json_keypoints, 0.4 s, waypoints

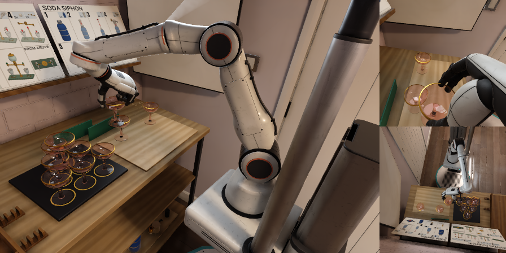R 673 85 263, 36 -7 -93, -19 -98 0, 78, tips 22 14 176, 34 115 178, 9 112 178, -15 61 80, -31 60 72. Base. Camera -103 612 699, 51 -70 -50, -77 -63 11
{"arm": {"points": [629.4, 94.1, 374.7, 682.3, 133.3, 263.1, 664.0, 37.3, 263.5], "thumb": [21.7, 14.3, 176.4], "index": [33.5, 114.9, 177.7], "middle": [9.1, 111.8, 177.7], "ring": [-14.6, 60.9, 79.6], "little": [-31.2, 59.8, 72.4]}, "base": [0.0, 0.0, 0.000]}

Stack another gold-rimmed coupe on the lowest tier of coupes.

{"arm": {"points": [643.2, 230.1, 369.5, 687.0, 273.0, 258.4, 688.4, 190.3, 257.8], "thumb": [22.9, 27.5, 175.5], "index": [33.5, 108.5, 177.8], "middle": [9.0, 105.6, 176.0], "ring": [-15.0, 61.4, 79.2], "little": [-30.6, 59.7, 72.4]}}
